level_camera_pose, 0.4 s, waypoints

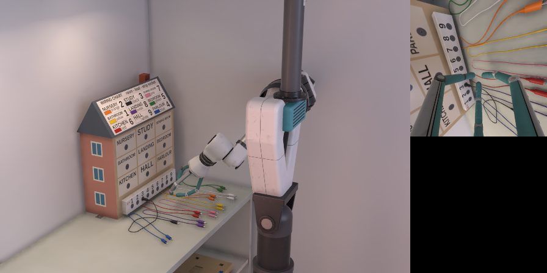R -122 947 2074, -58 76 30, 19 49 -85, 19, tips 0 -16 199, 14 8 199, -14 8 200. Base. Camera 1011, 0 33 94, 100 1 0
R470737768442576530519549415019t500500500i500500500m500500500 B500500500

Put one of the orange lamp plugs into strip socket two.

R479735774462591518468505406019i501501500m499500500
